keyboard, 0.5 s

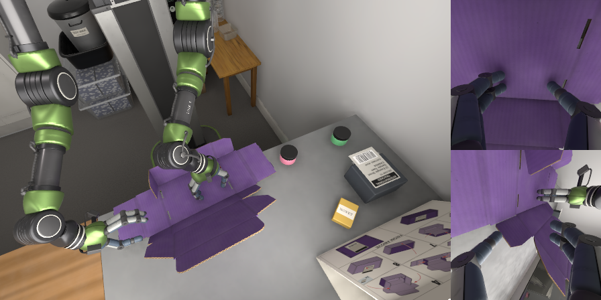R -308 674 191, 81 50 31, 37 -84 40, 78, tips 0 -48 146, 12 47 147, -12 47 147. L -110 733 334, 3 99 -12, 91 2 40, 67, tips 0 44 145, 12 -42 146, -12 -40 146. Base. Camera 753, -7 83 56, 100 8 0

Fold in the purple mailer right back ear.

R> d35 r1 w15 q1 L> x15
